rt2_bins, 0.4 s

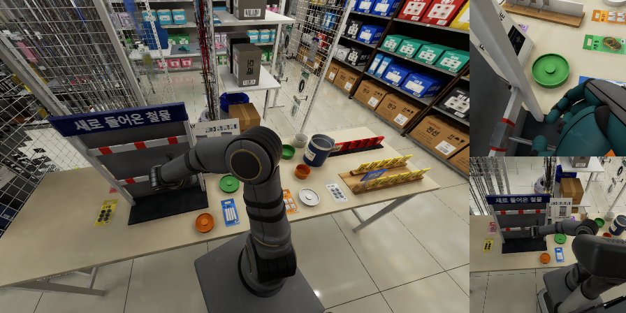R 467 113 202, 72 13 -68, -31 -81 -49, 9, tips 15 24 91, 15 55 92, 5 37 63. Base. Camera 11 122 764, 61 -32 -73, -46 -89 0

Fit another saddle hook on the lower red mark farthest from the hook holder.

0 110 55 122 128 114 60 225 128 128 128 128 128 128 128 128 127 128 128 128
